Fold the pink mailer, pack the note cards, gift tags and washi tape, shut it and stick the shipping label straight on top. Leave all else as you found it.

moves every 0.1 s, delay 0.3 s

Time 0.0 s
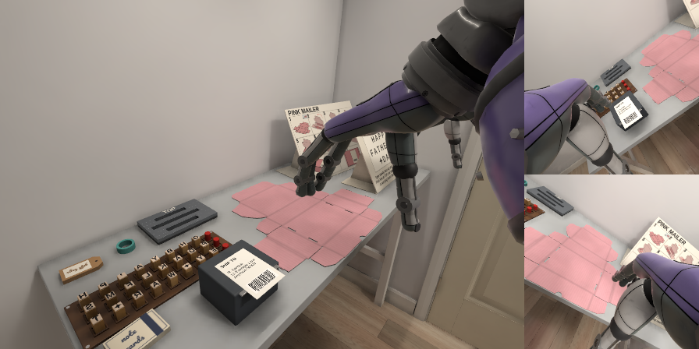C523 R597552401500600500432500573096t515488623i521606624m504606625r487607622e658533436 L526536319500600500568500427096t515512623i521394624m504394625r487393622e544540248

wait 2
R500501500 L500501500
Re501498500 Le500500499
Re502497500 Le500498498
Re502496501 Le499499499
Re503496501 Le499499499
Re503495501 Le500498499
Re504495501 Le499499498
Re504494501 Le499499498
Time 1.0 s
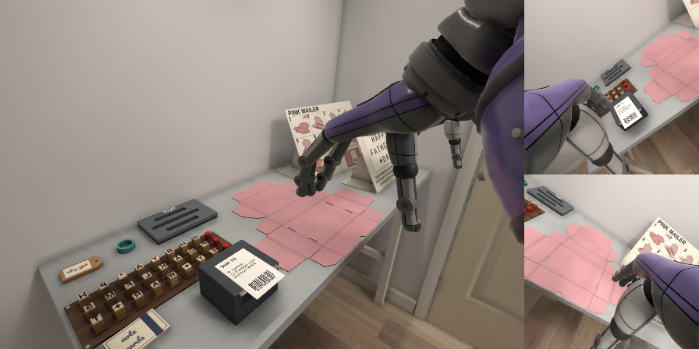C523 R597552401500600500432500573096t515488623i521606624m504606625r487607622e659531437 L526536319500600500568500427096t515512623i521394624m504394625r487393622e544540247

Re504493501 L500501500e500499499
Re504493500 Le499498498
R500501500e505492500 Le499499498
Re505492500 Le499499499
Re503492500 Le501500499
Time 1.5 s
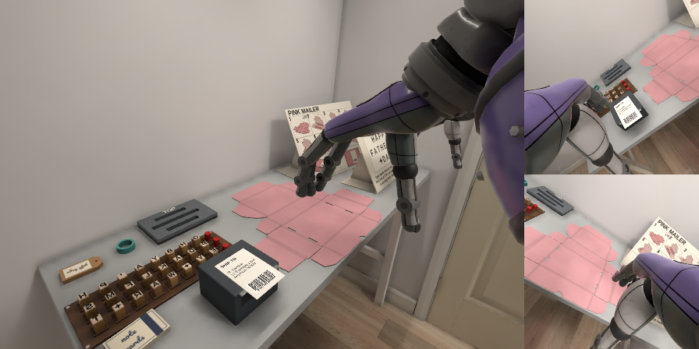C523 R597552401500600500432500573096t515488623i521606624m504606625r487607622e661528437 L526537319500600500568500427096t515512623i521394624m504394625r487393622e544539246

Re504492500 Le501500500
Re505491500 Le501500500
Re504492500 Le501500501
Re504492500 L500501500e502501501
Re505490499 Le503500501
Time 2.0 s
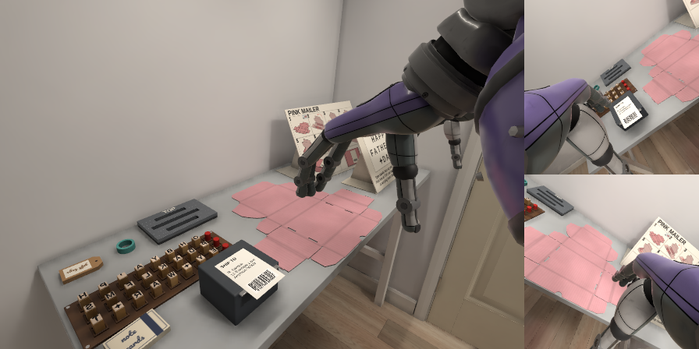C523 R597552401500600500432500573096t515488623i521606624m504606625r487607622e663523437 L526536319500600500568500427096t515512623i521394624m504394625r487393622e544539246

Re505490499 Le504500501
Re505489499 Le504500501
Re504491499 Le504500501
Re504492499 Le505499501
Re505491498 Le506499501
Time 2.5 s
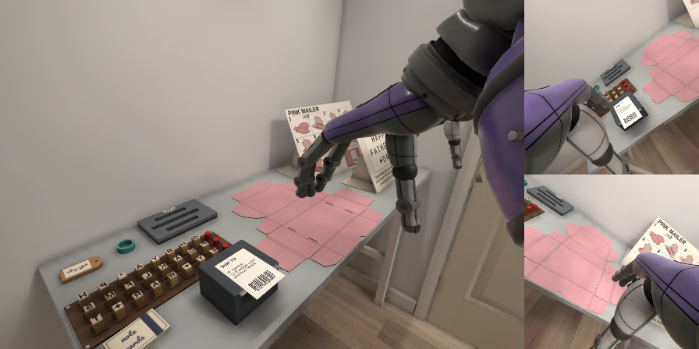C523 R597552401500600500432500573096t515488623i521606624m504606625r487607622e666518436 L526537319500600500568500427096t515512623i521394624m504394625r487393622e546539246

Re505490498 Le507499501
Re505489497 L500500500e508498500
R500499500e506488497 Le509497500
Re505489497 Le509497500
Re504491497 Le507497500
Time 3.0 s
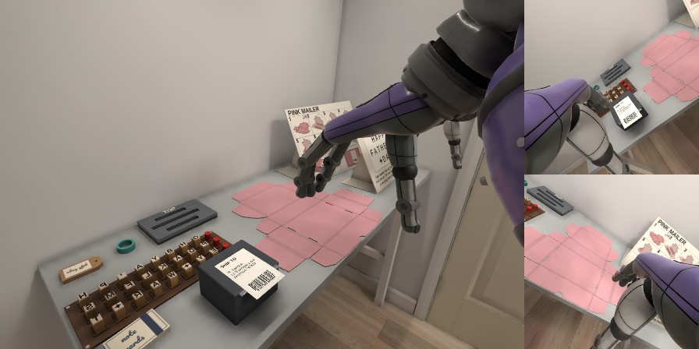C523 R597552401500600500432500573096t515488623i521606624m504606625r487607622e668512435 L526537319500600500568500427096t515512623i521394624m504394625r487393622e549539246

Re503493498 L500499500e506497500
R500499500e503495498 Le504497500
R500498500e502496498
Re501497499 L500499500
hold
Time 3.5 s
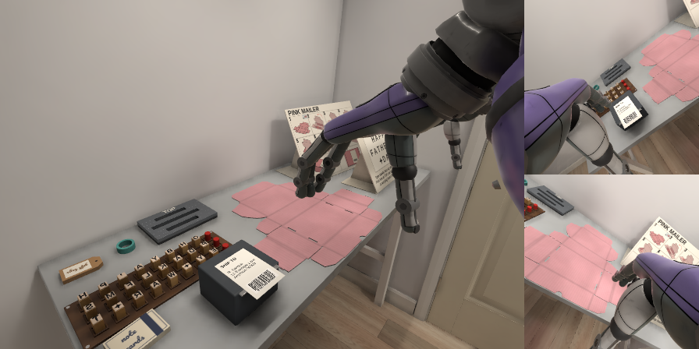C523 R597552401500600500432500573096t515488623i521606624m504606625r487607622e670508434 L526536319500600500568500427096t515512623i521394624m504394625r487393622e553537246

hold
hold
hold
hold
hold
Li499500500m500513500r500505501
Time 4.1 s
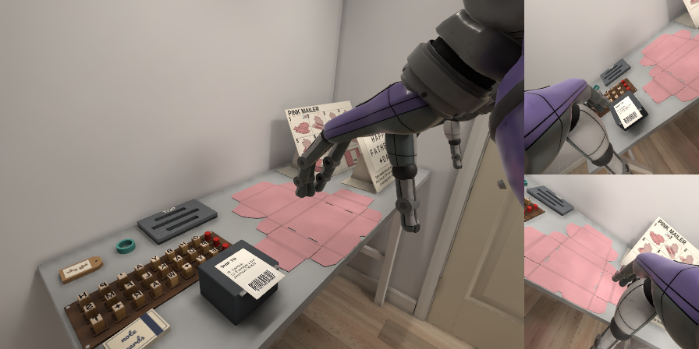C523 R597552401500600500432500573096t515488623i521606624m504606625r487607622e671507433 L526536319500600500568500427096t515512623i521394624m504394625r487393622e554537246

Li496500500m500539491r500528499
Li495500500m501557468r501560478
Li495500500m502547453r502559452
Lm502524459r504535447
Lr502508469
Lr500501491
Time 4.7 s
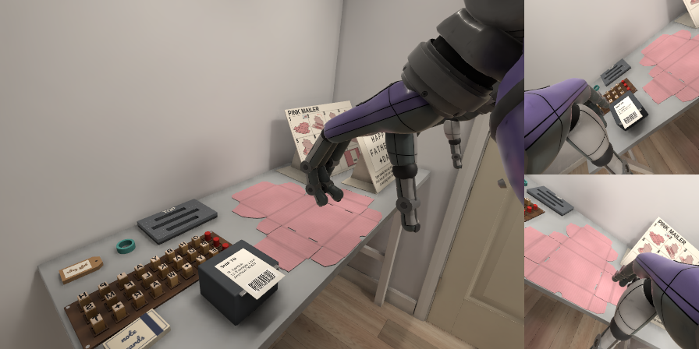C523 R597552401500600500432500573096t515488623i521606624m504606625r487607622e671507433 L526536319500600500568500427073t515512623i516395624m505454587r490458589e554537246

Lr500500496
hold
hold
hold
Rm500497500
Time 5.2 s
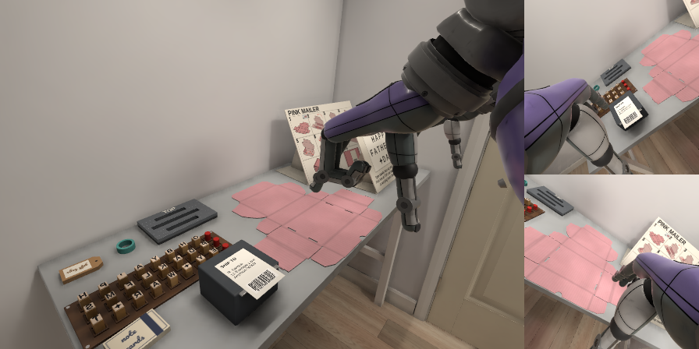C523 R597552401500600500432500573096t515488623i521606624m504606625r487607622e671507433 L526536319500600500568500427072t515512623i515395624m506457574r490460567e554537246

Ri498500500m500480498r500487501
Ri496500500m501453483r500460494
Ri495500500m502444459r502439468
Rm502460454r503448451
Ri498500500m501484467r503475452
Rm501497486
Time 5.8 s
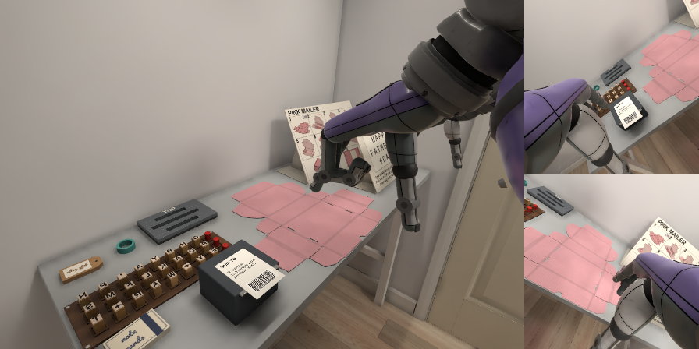C523 R597552401500600500432500573080t515488623i517606624m505560608r487565614e671507433 L526536319500600500568500427072t515512623i515395624m506457574r490460566e554537246

Rr500501491
Rr500500498
Rr500500499
hold
hold
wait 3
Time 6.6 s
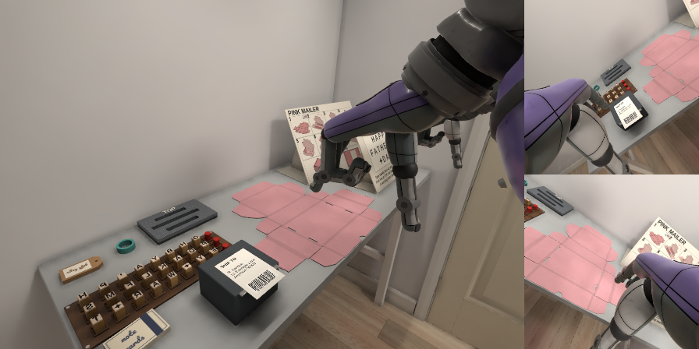C523 R597552401500600500432500573072t515488623i516605624m506544575r490540566e671507433 L526536319500600500568500427072t515512623i515395624m506457574r490460566e554537246

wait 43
R501502499498500499500
R503507495495500499500
R505513491491500498500
R508517486486501496500
R511520481482501495500
R513522476477502495500
R515522470472504495500
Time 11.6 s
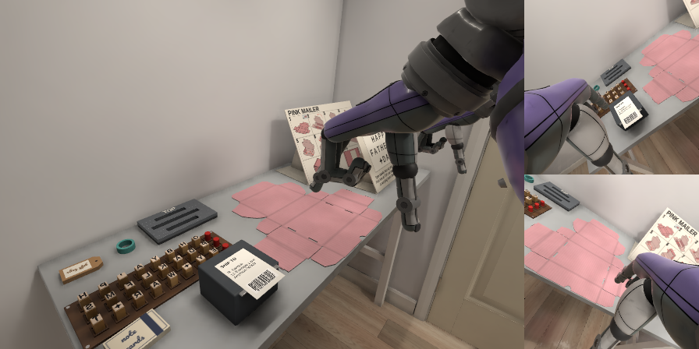C523 R600558395504598483433515572072t515488623i516606624m506544575r490540566e673510434 L526536319500600500568500427072t515512623i515395624m506457574r490460566e554537246

R516519467469506494500
R516515464465508494500
R514508461461511494500
R510499462459514494500
R502488465456517495500e526516493
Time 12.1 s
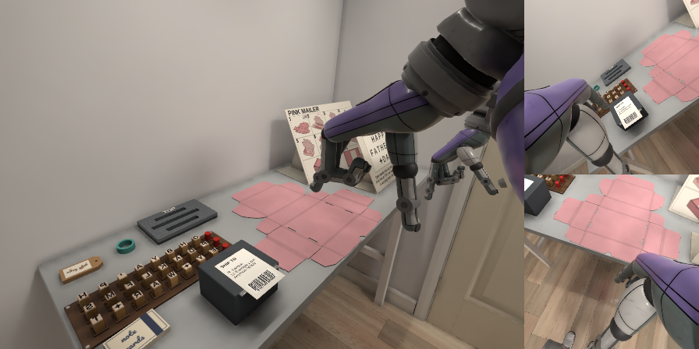C523 R608567375507572431443560557072t515488623i516606624m506544575r490540566e683521432 L526536319500600500568500427072t515512623i515395624m506457574r490460566e554537246

R490477473455521496500e522514493
R477467484454525497500e517516492
R465460498455527498500e510517492
R454454513454529499500e503517492
R447452529454531500500e496518493
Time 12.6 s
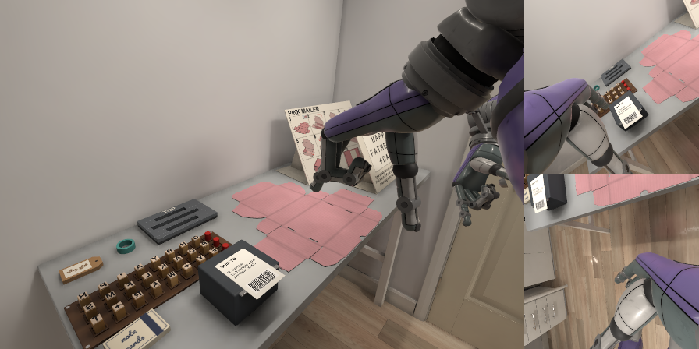C523 R603555359480507402459590515072t515488623i516606624m506544575r490540566e695531428 L526536319500600500568500427072t515512623i515395624m506457574r490460566e554537246

R442453545453534499500e491520493
R443461560452535497500e486522492
R447473571453534496500e483522490
R452489580451535493500
R462508580452534489500
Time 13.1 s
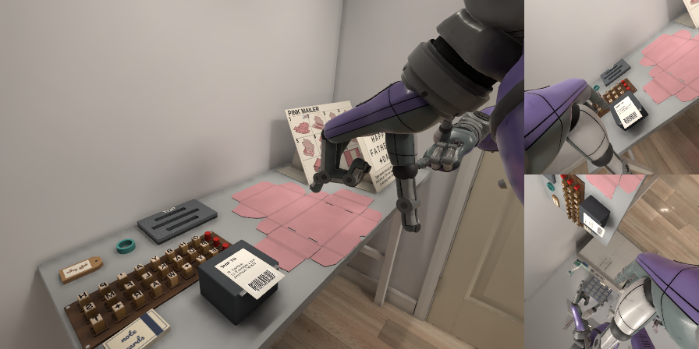C523 R571527385431436466450576459072t515488623i516606624m506544575r490540566e691540424 L526536319500600500568500427072t515512623i515395624m506457574r490460566e554537246

R471527578451532485500e480520487
R480544569451529483500e480521485
R487561557451527480500e479520485
R495569543451525478500e479517485
R502569527452522477500e478513487
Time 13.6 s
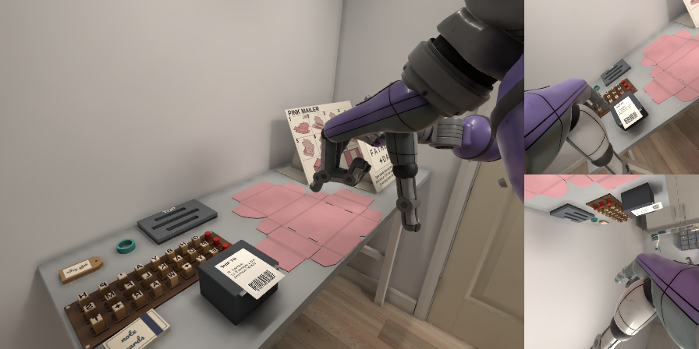C523 R555541431428469561431541440072t515488623i516606624m506544575r490540566e681551418 L526536319500600500568500427072t515512623i515395624m506457574r490460566e554537246

R506566514453519477500e477509489
R509560503454517477500e475505491
R509546495456516478500e473499494
R509532489457515479500
R509518486460514481500
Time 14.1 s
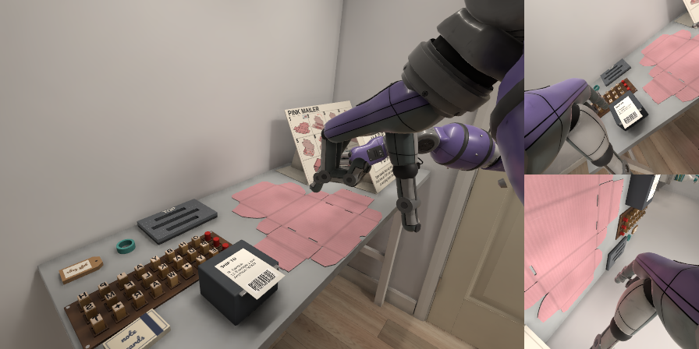C523 R559580441461558571420517442072t515488623i516606624m506544575r490540566e669557412 L526536319500600500568500427072t515512623i515395624m506457574r490460566e554537246

R507505485465513483500
R506496485469511485500
R505490485473509486500
R504488486477507488500
R503486487481505490500
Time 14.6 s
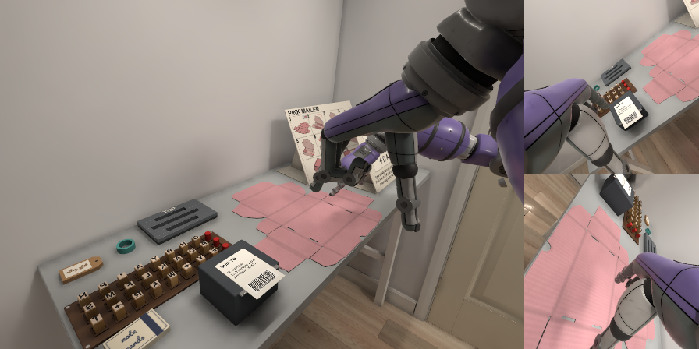C523 R565587431498598519411506455072t515488623i516606624m506544575r490540566e655552412 L526536319500600500568500427072t515512623i515395624m506457574r490460566e554537246

R502487489485504492500
R502489491488503494500
R501492493492501496500
R501496497495501497500
hold
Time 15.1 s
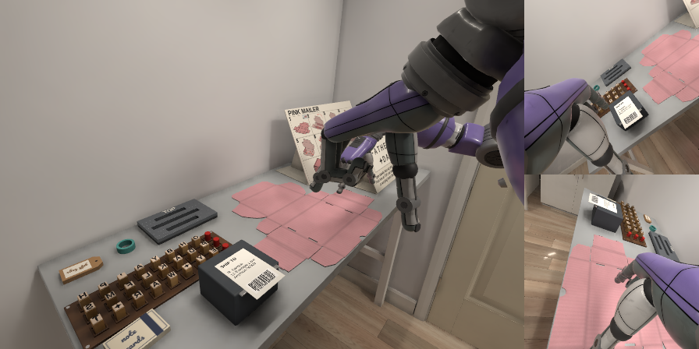C523 R567580424512599489408507460072t515488623i516606624m506544575r490540566e647547413 L526536319500600500568500427072t515512623i515395624m506457574r490460566e554537246

R500500500500500500500
hold
hold
hold
hold
hold
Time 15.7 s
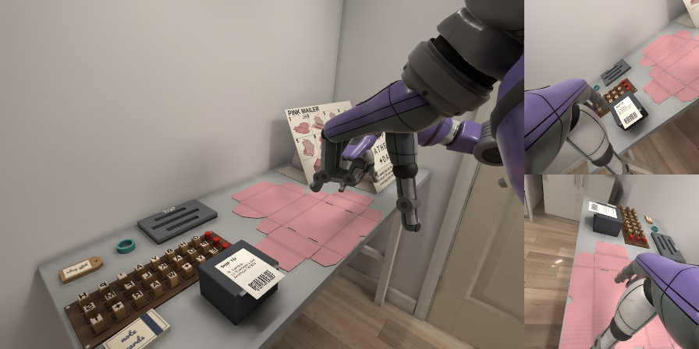C523 R567579422514598485408507461072t515488623i516606624m506544575r490540566e646546413 L526536319500600500568500427072t515512623i515395624m506457574r490460566e554537246

Rt500505501i500496501 L506515514501502500500t500495502i500510502
Rt500510501i500490501 L512531527501505501500t500490501i500516500
Rt500511501i500489501 L513536532501506501500t500489501i500516497
Rt500513500i500487500 L513536533502506501500t500489500i500512491
Rt500512500i500488500 L513536532503506501500t500490496i501511484
Rt500506500i500494500 L514536533503506502500t500488489i501510487e505520513
Rt500503500i500498500 L515534532502505502500t500488483i500503492e505522517
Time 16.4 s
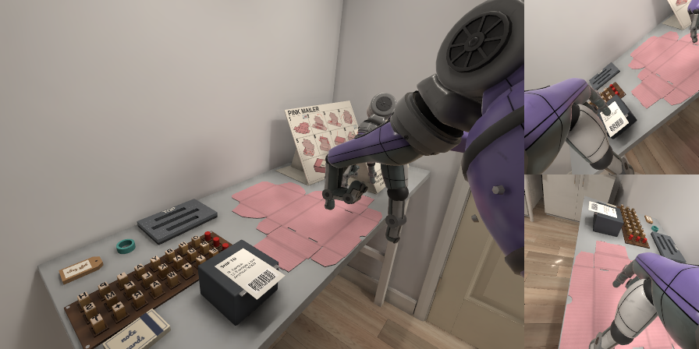C523 R567579423514598485408507461050t515502624i516591625m506544575r490540566e646546413 L532553334499600502561502421048t515499624i515416619m506457574r490460566e555541248

Rt500509500i500492500m500500498r500500499 L517533532502506501500t500491486i500502498e506523518
Rt500502500i500498500m500500499r500499500 L525530530502506501500t499498500i500502498
Rt500506500i500493500r500500499 L533525527503506501500t500491503i502512496m500500497r500500498
Rt500498500i500503500m500500501r500500501 L537522527503507501500t500499499i500502499m500499500r501500500
L537521526502507501500t501491494i501506499m500500498r500500498
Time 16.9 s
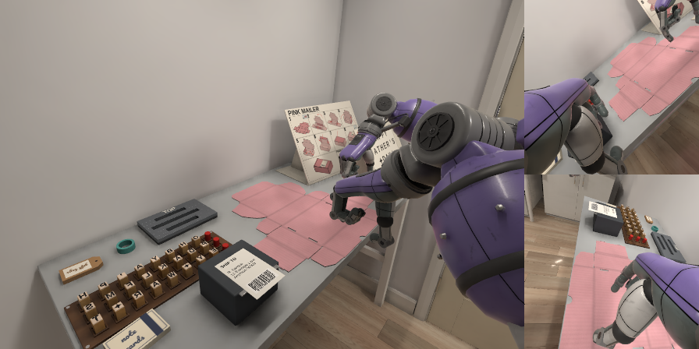C523 R567579422514598485408507461037t515511624i516582625m506544574r490540566e646546413 L544570350497600505552506415029t515485611i516424607m506457574r490460566e558552257

L537522526502506502500t501502495i499494502m500500502r500500501
L537522526502506501500m500500501
L536521525502507501500
L537522526502507501500
L537521526502506501500i500499500
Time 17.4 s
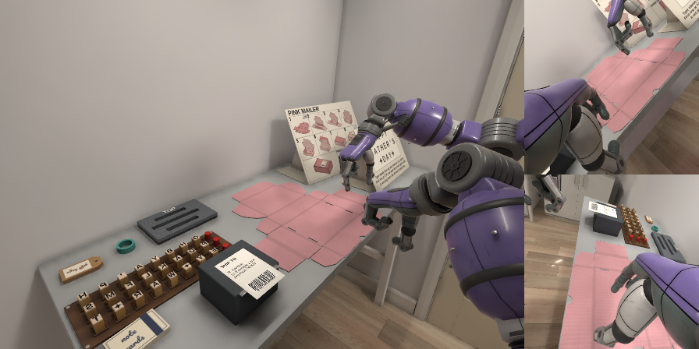C523 R567579423514598485408507461039t515510624i516584625m506544574r490540566e646546413 L562581362496599509542510410024t516480607i516426607m506457574r490460565e566565267

L534520524502506501500
L521512515
L508504504
L501500500
hold
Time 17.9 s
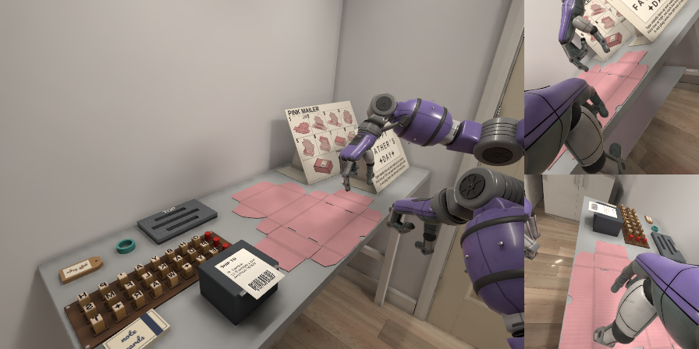C523 R567579423514598485408507461039t515510624i516584625m506544574r490540566e646546413 L580591374495599513532513406027t517482607i516424607m506456574r490460566e577574276

hold
hold
B504500502
B516501506
B532502512
B544502516
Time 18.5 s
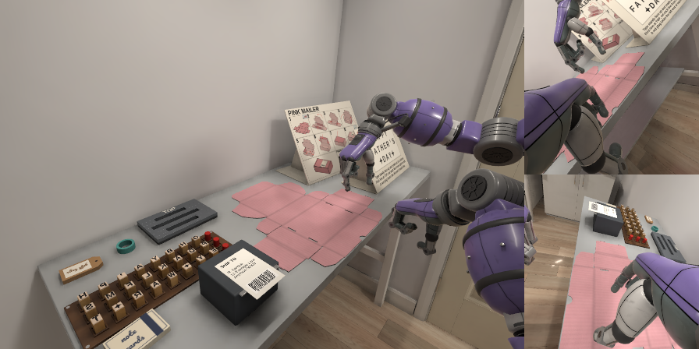C523 R566579422514598485408507461039t515510624i516584625m506544574r490540566e646546413 L580591374495599513533514406027t517482607i516424607m506456574r490460566e577574277

B549502518
L499501501500501500500 B544502516
B533502512
B516501506
L502499498
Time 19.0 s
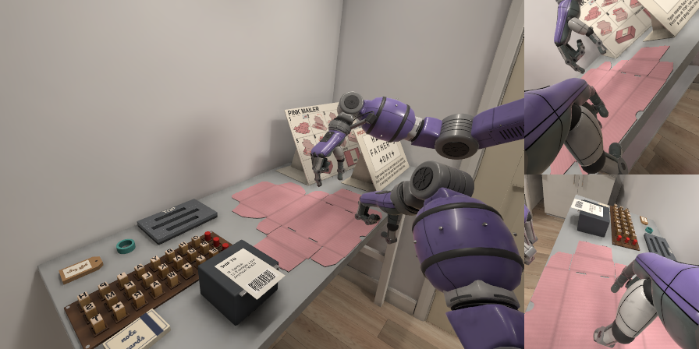C523 R544580433515598485411507455039t515510624i516584625m506544574r490540566e624546427 L560592386495599513537514408027t517482607i516424607m506456574r490460566e563574287

hold
hold
hold
hold
hold
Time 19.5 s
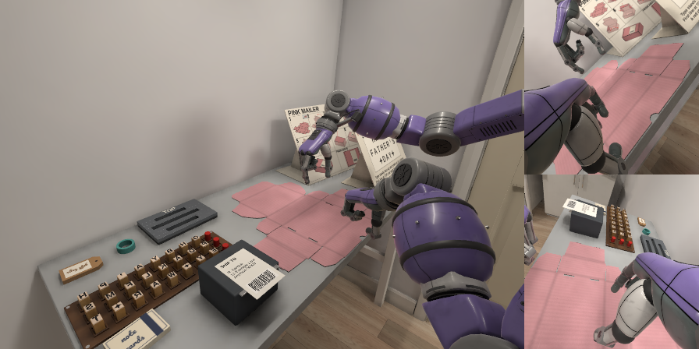C523 R541579434515598486411507455039t515510624i516584625m506544574r490540566e620546430 L557591387494599513538514409027t517482607i516424607m506456574r490460566e560574289

hold
R500515500
R500531500
R500538500
R500537499
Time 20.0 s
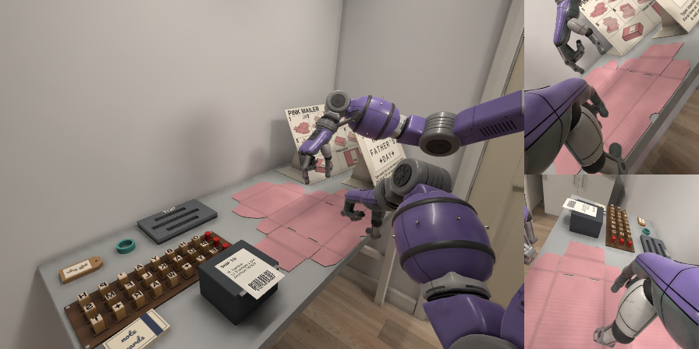C523 R540582434515598486411507455039t515510624i516584625m506544574r490540566e620546429 L557591387494599513538514409027t517482607i516424607m506456574r490460566e560574289

R501535499
R501534500
R500526500
R500516500
R500512500
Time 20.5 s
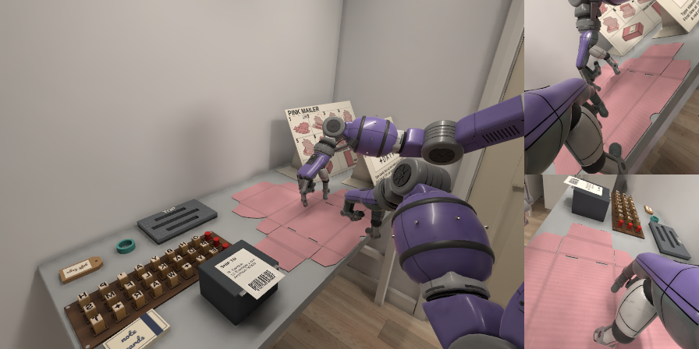C523 R540603434515598485411507454039t515510624i516584625m506544574r490540566e620551425 L557591387495599513538514409027t517482607i516424607m506456574r490460566e560574289

R501510500
R508509500i499501500
R515509500i499502501
R519509499
R521509498i501496501
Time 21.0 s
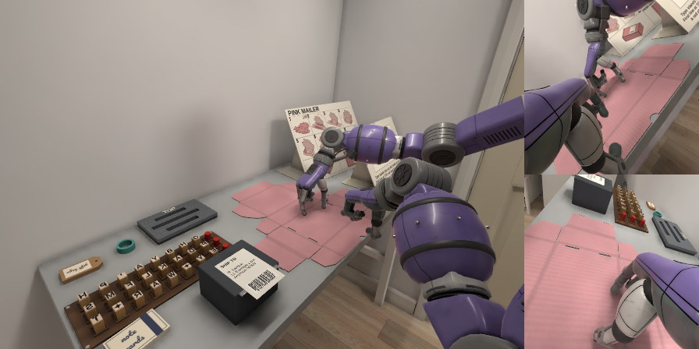C523 R541606434513598485411505455040t515510624i514587625m506544574r490540566e620552424 L557591387495599513538514409027t517482607i516424607m506456574r490460566e560574289

R521509497i503491501
R520508498i503487501
R515508499i504484501
Ri503482501
Ri503481501
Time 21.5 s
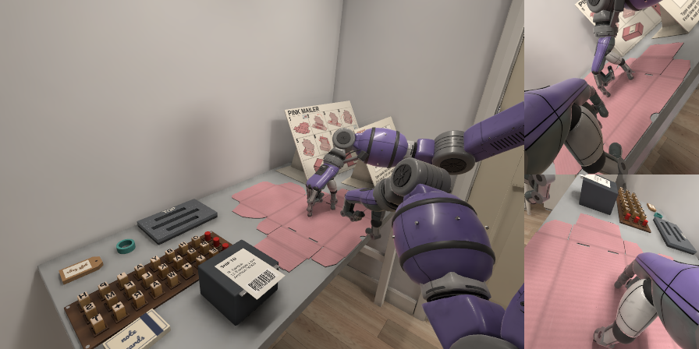C523 R549606433511598485411504455045t515509624i513595624m506544574r490540566e630558425 L557591387495599513538514409027t517482607i516424607m506456574r490460566e560574289

Ri503480501
R504508500501499495500i502481500
R502507499502498493500
R500505499504498490500i501484500
R498504500505498489500
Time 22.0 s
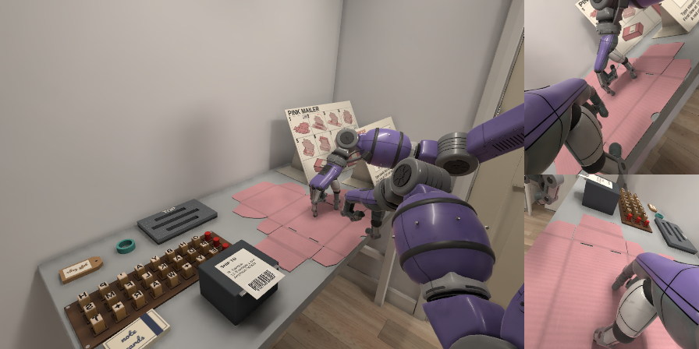C523 R549606433513598485411504454040t515509624i516586625m506544574r490540566e631558425 L557591387495599513538514409027t517482607i516424607m506456574r490460566e560574289

R499503500505498490500i500491500
R504503501
R510504501502500496500i499498500
R512504501i499502500
R513504500i499504500
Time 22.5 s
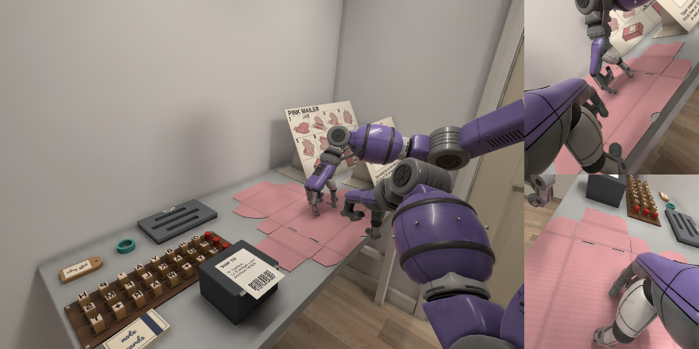C523 R548605432524597491414517452034t515510624i516574625m506544574r490540566e625554425 L557591387495599513538514409027t517482607i516424607m506456574r490460566e560574289

R513504500i500505500
R513504500i500505500
R513505499i501504500
R512505499
R509505499i502501501
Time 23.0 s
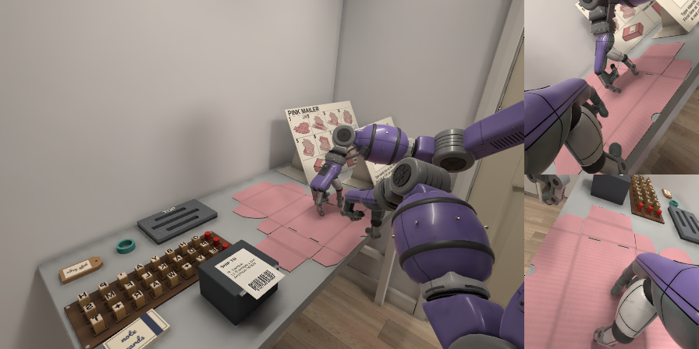C523 R554605433524597492413517453038t515510624i514582625m506544574r490540566e630557426 L557591387495599513538514409027t517482607i516424607m506456574r490460566e560574289

hold
hold
hold
R503496500500500500500t500498500i502500500
R502488501500500502500
R497486504499502508500i500501500
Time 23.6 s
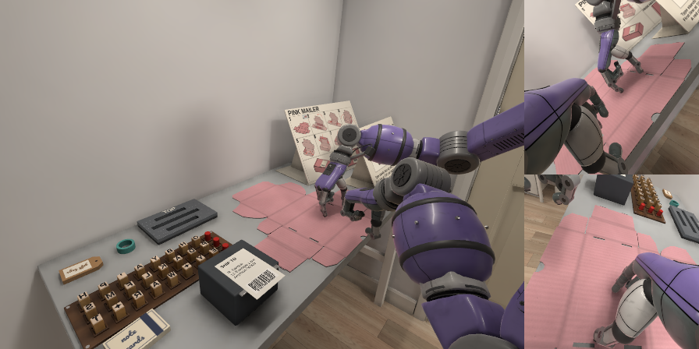C523 R556605432524597491413517453040t515509624i514585625m506544574r490540566e633558427 L557591387495599513538514409027t517482607i516424607m506456574r490460566e560574289

R494493505498503514500i499501500
R493498506498504516500i499501500
R493499507499504516500
R494499507499504516500
R494500506498504517500
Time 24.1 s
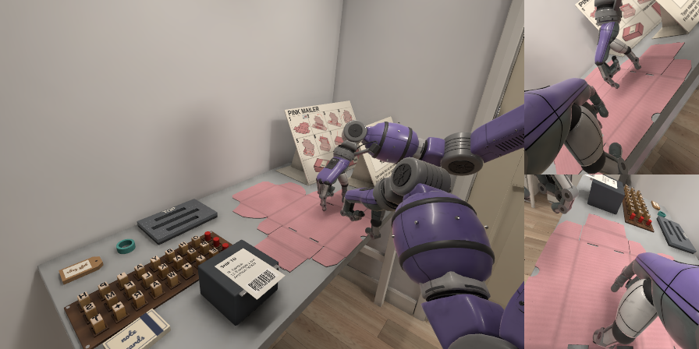C523 R554601434508599490410503456042t515508624i515586626m506544574r490540566e639560426 L557591387495599513538514409027t517482607i516424607m506456574r490460566e560574289

R493500506498504517500
R494500506499504516500
R496500503500502509500
hold
R499500500500500501500
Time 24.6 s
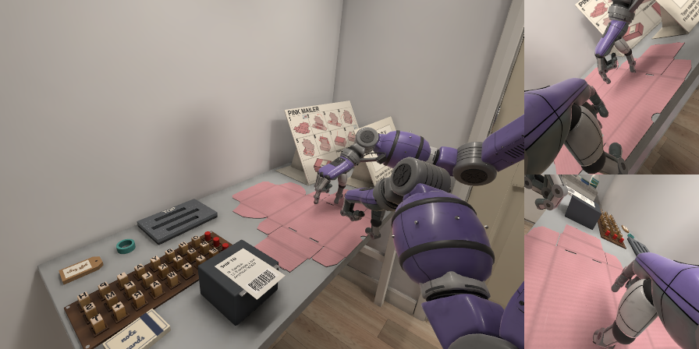C523 R549600438474596489411472464042t515508624i515586625m506544574r490540566e646566422 L557591387495599513538514409027t517482607i516424607m506456574r490460566e560574289

hold
hold
Ri500501500
Rt515508501i501510499m499500505r500500501
Rt543531494i504528493m498508530r499500518
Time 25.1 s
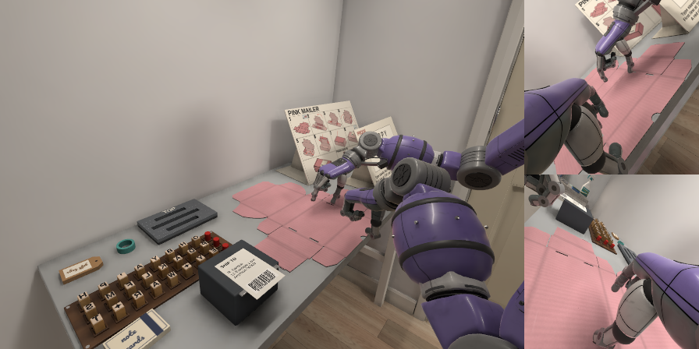C523 R548600438471595489412469464042t515508624i515586625m506544574r490540566e647567421 L557591387495599513538514409027t517482607i516424607m506456574r490460566e560574289

Rt555555478i507543483m497551550r497523546
Rt538572460i508540479m498596531r494574547
Rt504569453i508529479m500596500r493601514
Rt485546468r495581486
Rt488519487i503506495r499529486
Rt493504499i501497503m500499500r500503497
